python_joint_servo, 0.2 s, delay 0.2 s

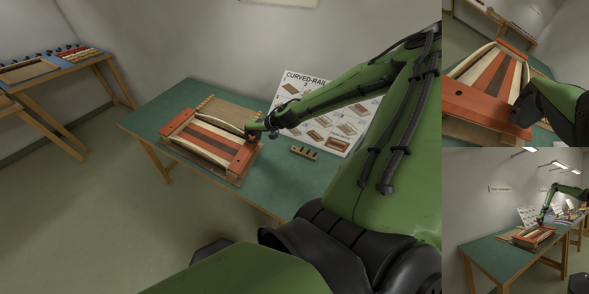R joints -45 123 112 -4 104, 477 -328 87, 2 1 -100, 90 43 2, 0, tips 15 35 124, 16 57 126, 7 44 66, -10 38 58. Torso joints 708. Base. Head -23 52. Camera 120 -30 597, 57 -24 -78, -39 -92 0
arm.servo_j([-0.777, 2.148, 1.958, -0.066, 1.817])
arm.gripper.move(0.000)
arm.move_thumb(0.015, 0.035, 0.124)
arm.move_index(0.016, 0.057, 0.126)
arm.move_middle(0.007, 0.044, 0.066)
arm.move_ring(-0.010, 0.038, 0.058)
torso.move(0.708)
base.move(0.000, 0.000, 0.000)
head.move(-0.399, 0.899)

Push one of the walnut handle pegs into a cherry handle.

arm.servo_j([-0.776, 2.147, 1.959, -0.067, 1.816])
arm.gripper.move(0.008)
arm.move_thumb(0.015, 0.030, 0.124)
arm.move_index(0.015, 0.063, 0.126)
arm.move_middle(0.007, 0.043, 0.069)
arm.move_ring(-0.010, 0.039, 0.062)
